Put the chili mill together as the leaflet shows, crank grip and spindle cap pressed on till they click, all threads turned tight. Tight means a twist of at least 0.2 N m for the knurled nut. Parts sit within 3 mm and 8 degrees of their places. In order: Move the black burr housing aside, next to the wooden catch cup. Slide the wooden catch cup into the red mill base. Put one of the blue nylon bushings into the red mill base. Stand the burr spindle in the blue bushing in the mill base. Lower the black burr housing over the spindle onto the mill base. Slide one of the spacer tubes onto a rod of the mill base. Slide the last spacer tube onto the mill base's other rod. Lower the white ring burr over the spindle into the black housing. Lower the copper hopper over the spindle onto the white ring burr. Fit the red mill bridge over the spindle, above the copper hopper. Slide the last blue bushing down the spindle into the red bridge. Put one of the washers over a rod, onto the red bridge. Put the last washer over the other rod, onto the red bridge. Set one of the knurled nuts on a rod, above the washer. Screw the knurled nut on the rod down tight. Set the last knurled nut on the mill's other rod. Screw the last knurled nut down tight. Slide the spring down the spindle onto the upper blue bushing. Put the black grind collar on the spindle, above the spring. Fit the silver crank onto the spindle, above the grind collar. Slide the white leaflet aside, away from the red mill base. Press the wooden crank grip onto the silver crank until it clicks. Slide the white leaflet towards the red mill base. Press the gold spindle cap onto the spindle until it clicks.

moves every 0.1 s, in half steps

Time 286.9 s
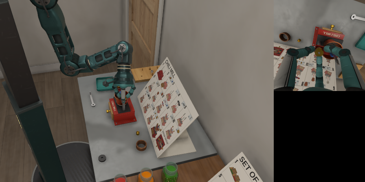C542 R495716477500600500498500600028t500476652i521512652m483510651e433680492

R500500500500430500500m501499499
R498500501499414498500
R498500501499410498500t500499500m497502501
R498500501499410498500
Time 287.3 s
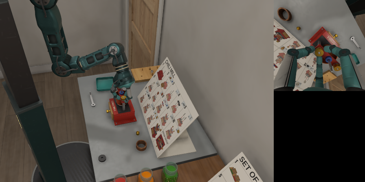C542 R495716477499600500439500579029t500476652i521512652m482510651e424681491

R500500500501418497500
R502498499501448497500m498501501
Ri501500500m498501501
hold
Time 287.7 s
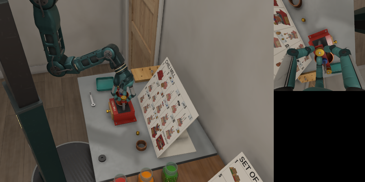C542 R495716477500600500417500556031t500476652i521512652m480512652e419681492

hold
Rt500505500i496498500m504498500
hold
Rt500505500i496498500m504498500
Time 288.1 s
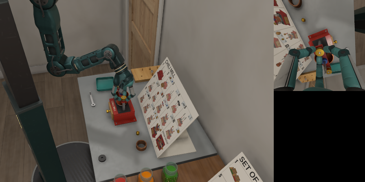C542 R495716477501600500418500557025t500480652i519511653m482510652e419681492

Rt500505500i500500501m504498500
Rt500499500i501500500m504498500
Rt500501499i498499499m501500499
Rt500510495i486492493m511494494
Rt500518492i478487488m519489488
R500500500500514500500t500518491i478487487m520488487
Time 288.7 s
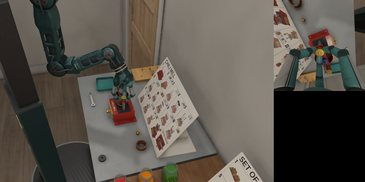C542 R495716477501600500418500557020t500482652i517510652m485509652e419681492

R500500500501540502500
R500500500501560502500t500518491m520488487
R500500500500566500500t500519490i477486485m522487486
R498500501498568501500t500521489i474485483m524486484
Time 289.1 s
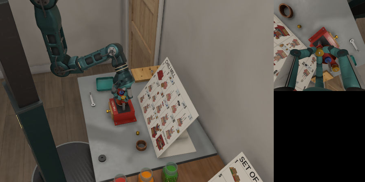C542 R495716477500600501444500583019t500482652i517510652m485508651e423681491

R499500503500568500500t500523487i472483480m527484481
R498500501501568502500t500524487i471483480
R496500500501568502500m524486483
R496500501500554500500
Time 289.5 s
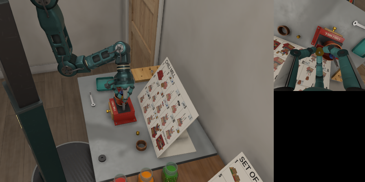C542 R496716477501600500490500600019t500482652i517510652m487508651e431680492

R498500501498528501500
R496500500
R496500500501502502500
Rt500525486i471482479
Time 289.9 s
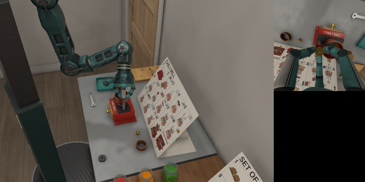C542 R496716477501600499502501600018t500481652i517510652m488507651e433680492

Rt500513494i484490492m513493493
Rt500499500i499500500m501500500
Ri501500500m499500500
Rt500499500i501501500m499501500
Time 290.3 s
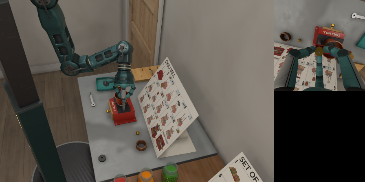C542 R496716477500600500503500600022t500479653i518510653m486508652e434680492

Rt500499499i502501499m499501499
Rt500498499m499501499
Rt500497499i503502500m498501499
Rt500498500i501501500
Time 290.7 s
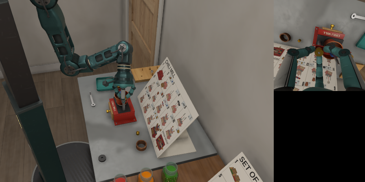C542 R495716477500600500503500600027t500476652i520511652m483510651e433680492

R500490500
R499474498
R511460500499496498500m499501500
R529452504498490494500i501500500m497501501
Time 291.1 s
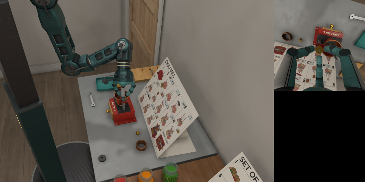C542 R496711477501600500502500600029t500475652i520512652m483510651e435680492

R549452522495482493500
R568454549495474493500m497502501
R575462574497470497500m498501501
R570468591499470498500
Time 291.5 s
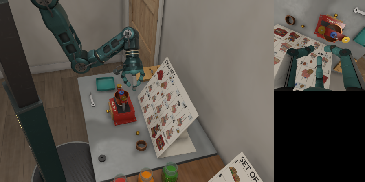C542 R509701486505600497485504599032t500475652i521512652m479512652e447677496

R560474603500470500500
R549476608503470501500
R539478611503472501500
R532480614503472501500
